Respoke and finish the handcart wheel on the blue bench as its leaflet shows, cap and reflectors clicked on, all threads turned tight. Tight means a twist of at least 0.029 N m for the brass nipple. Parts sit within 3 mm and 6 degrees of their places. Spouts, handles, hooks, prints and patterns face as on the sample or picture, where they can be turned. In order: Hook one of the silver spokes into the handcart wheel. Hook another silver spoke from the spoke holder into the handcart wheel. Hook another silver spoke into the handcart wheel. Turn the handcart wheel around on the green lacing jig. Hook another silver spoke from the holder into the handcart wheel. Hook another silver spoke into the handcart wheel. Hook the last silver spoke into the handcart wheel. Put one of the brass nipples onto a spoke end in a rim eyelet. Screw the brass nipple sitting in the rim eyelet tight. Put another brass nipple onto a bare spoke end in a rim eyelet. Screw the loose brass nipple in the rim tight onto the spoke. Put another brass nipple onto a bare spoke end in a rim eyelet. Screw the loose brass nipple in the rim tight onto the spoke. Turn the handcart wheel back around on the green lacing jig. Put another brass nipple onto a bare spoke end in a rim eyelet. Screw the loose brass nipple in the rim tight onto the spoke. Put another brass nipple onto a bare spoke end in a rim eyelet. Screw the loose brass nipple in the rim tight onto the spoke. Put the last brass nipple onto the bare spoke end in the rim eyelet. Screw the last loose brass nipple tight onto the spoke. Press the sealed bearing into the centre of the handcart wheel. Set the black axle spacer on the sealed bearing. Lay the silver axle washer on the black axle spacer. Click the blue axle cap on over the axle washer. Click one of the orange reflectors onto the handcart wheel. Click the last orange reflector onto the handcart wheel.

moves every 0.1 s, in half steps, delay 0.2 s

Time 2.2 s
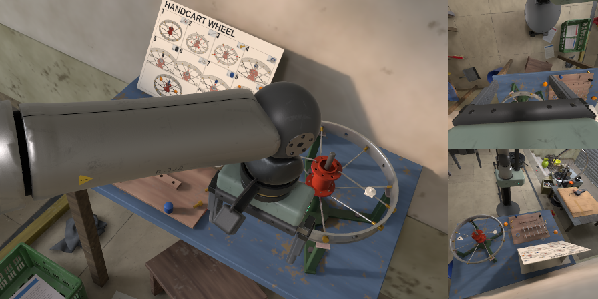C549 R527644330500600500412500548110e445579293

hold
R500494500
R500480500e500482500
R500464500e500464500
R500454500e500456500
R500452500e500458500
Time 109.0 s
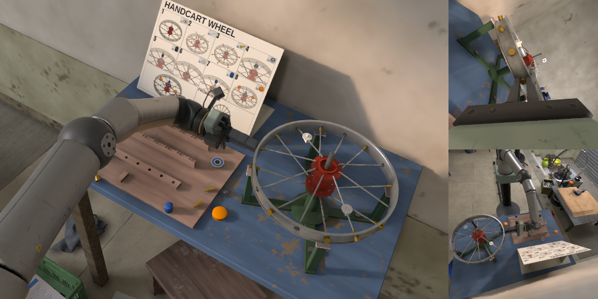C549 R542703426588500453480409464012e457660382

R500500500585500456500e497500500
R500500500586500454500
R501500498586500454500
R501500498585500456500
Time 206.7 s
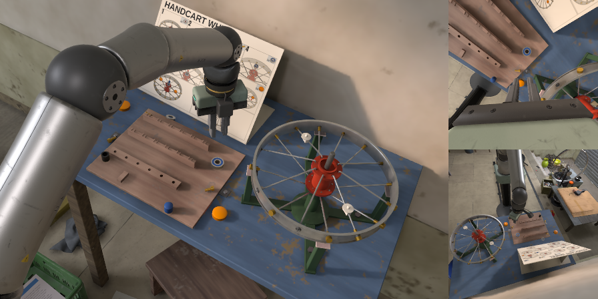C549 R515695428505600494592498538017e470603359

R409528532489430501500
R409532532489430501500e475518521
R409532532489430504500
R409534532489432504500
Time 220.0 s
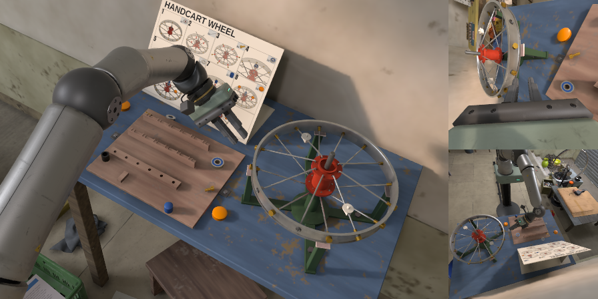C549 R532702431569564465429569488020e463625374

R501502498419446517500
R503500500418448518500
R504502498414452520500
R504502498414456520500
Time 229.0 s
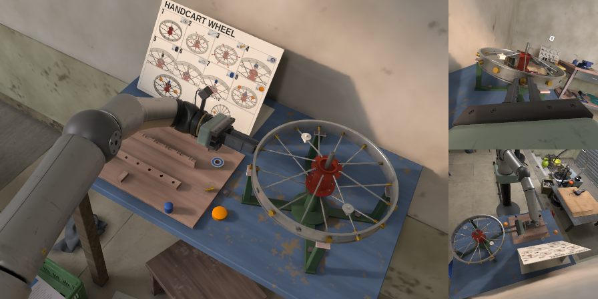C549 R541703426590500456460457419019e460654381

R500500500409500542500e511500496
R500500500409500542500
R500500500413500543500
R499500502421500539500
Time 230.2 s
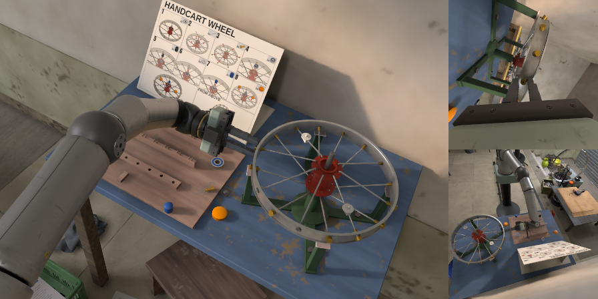C549 R541703426590500456519410539019e462654381

R500500500500500500491
hold
hold
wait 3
R500500500512500495500
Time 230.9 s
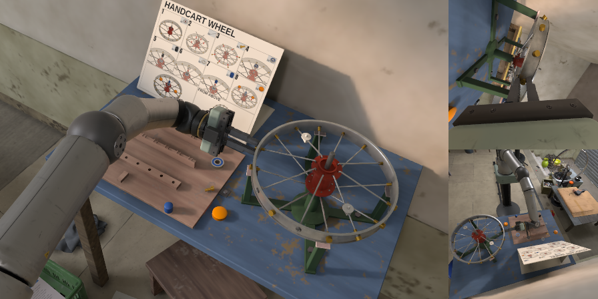C549 R542703426590500456519410539013e462654381

R500500500533500485500
R500500500554500475500
R500500500575500466500
R500500500585500459500
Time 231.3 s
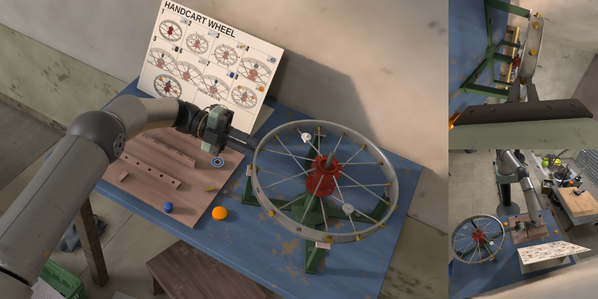C549 R542703426590500456511404524013e462654381

R500500500590500457500e503502500
R500500500591500458500
R500500500591500458500
R500500500590500457500
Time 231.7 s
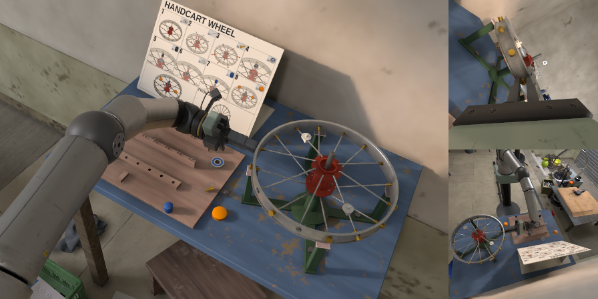C549 R542703426590500456480410460012e461654381

R500500500590500457500
R500500500590500457500
R501500498590500457500
R501500498590500457500e502502501
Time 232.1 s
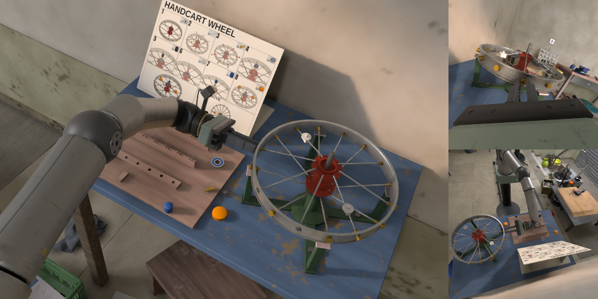C549 R541703426590500456458466416012e460654381

R501500498590500457500
R500500500590500457500
R500502500591500458500
R500500500591500458500
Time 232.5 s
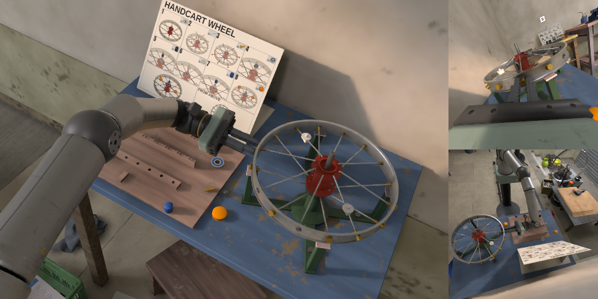C549 R541703426590500456460540418012e460654382

R500500500588500459500
R500500500590500457500e503502500
R501500498591500458500
R501500498591500458500
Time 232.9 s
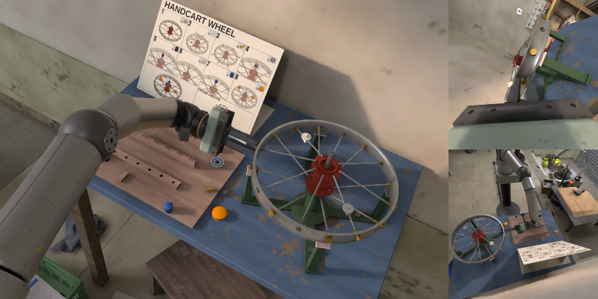C549 R541703426590499456483592465012e458654382

R500500500591500458500
R500500500586500462500
R501500498575500466500
R501500498558502473500
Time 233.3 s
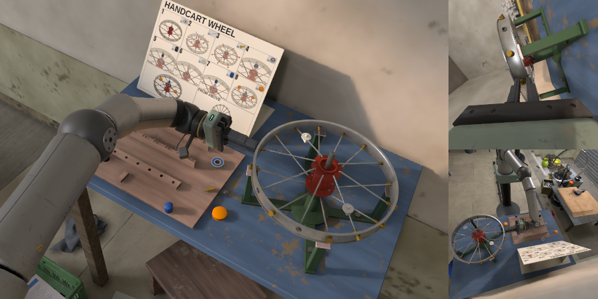C549 R541703426590500456516593532012e457654382

R501500498542502480500
R501500498526500487500
hold
hold
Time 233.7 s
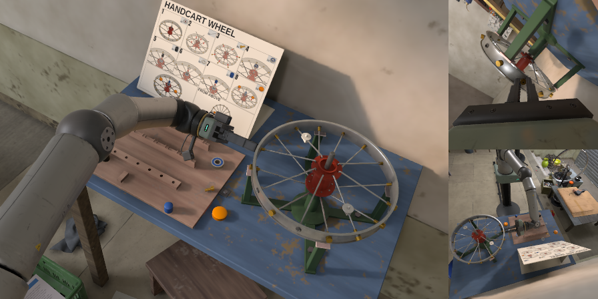C549 R541703426589500455532569565012e457655382

hold
R501500498500500500507
hold
hold
hold
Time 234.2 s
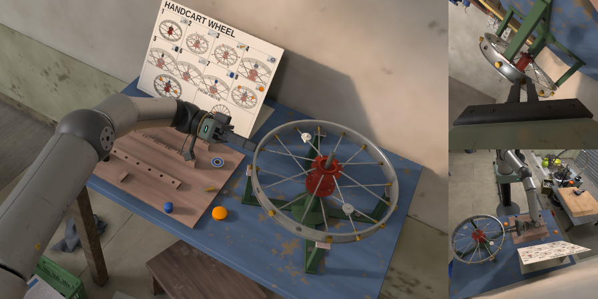C549 R541703426590500456533567567019e456655382

R499500502491500505500
R496500502477500512500
R496500502455500520500
R499500502431500531500
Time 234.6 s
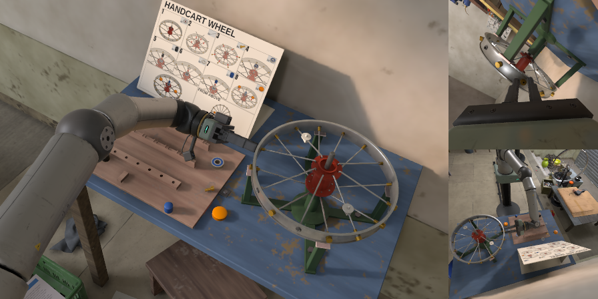C549 R542703426590500456532569565019e456655382

R500502500416500540500
R500500500410500543500
R500498500410500543500
R500500500410500543500
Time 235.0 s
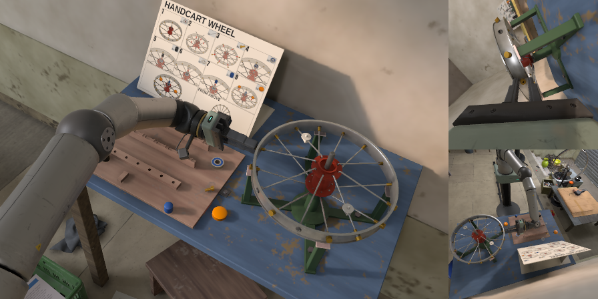C549 R541703426590500456512596524019e457655382

R500500500409500542500
R500500500409500542500
R500500500410502543500e512500495
R500500500410502543500
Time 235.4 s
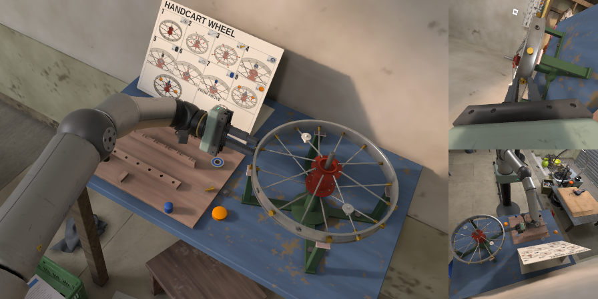C549 R541703426590500456479588458019e457654382

R500500500410500543500
R499498502410498543500
R500500500410500543500
R501502498409500542500
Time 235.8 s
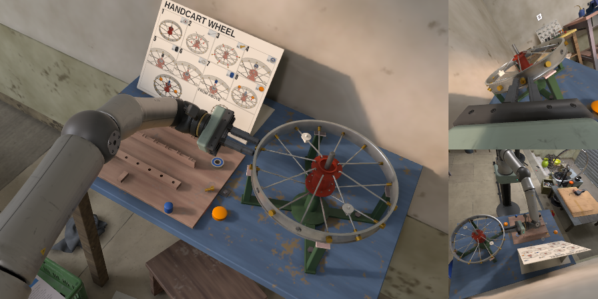C549 R541703426589500455457531415019e459654382

R501502498409500542500
R500500500410500543500
R500500500410500543500
R500500500410500543500e513498497
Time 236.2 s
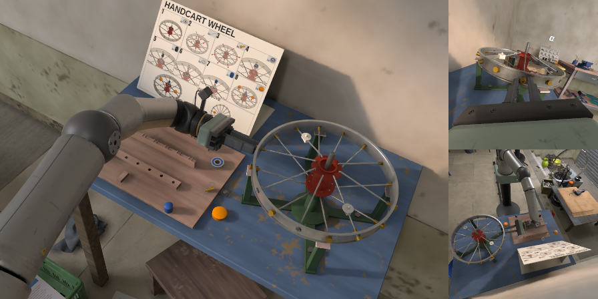C549 R541703426589500455460456420019e459654382

R500500500410500543500
R502500501410500543500
R499500502415500541500
R500498500420500538500
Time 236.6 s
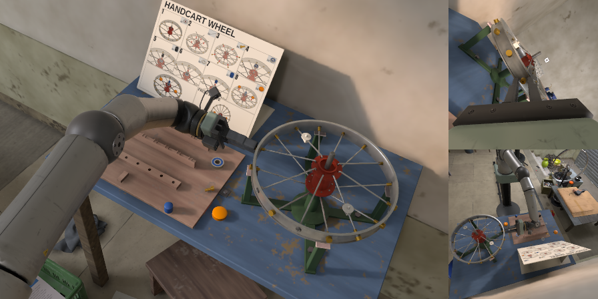C549 R541703426589500455484406469019e461654381

R501498498433500531500
R503500500453500523500
R504500498470500514500
hold
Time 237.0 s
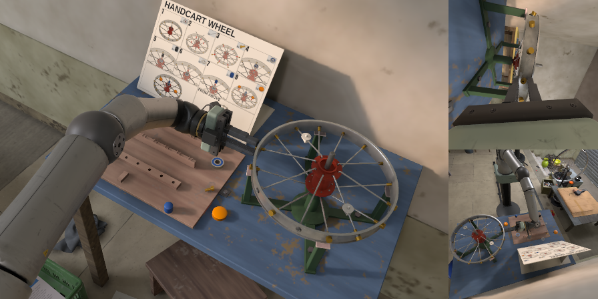C549 R541703426589500455513405527019e461654381

hold
R500500500500500500500
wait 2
R500500500500500500491
hold
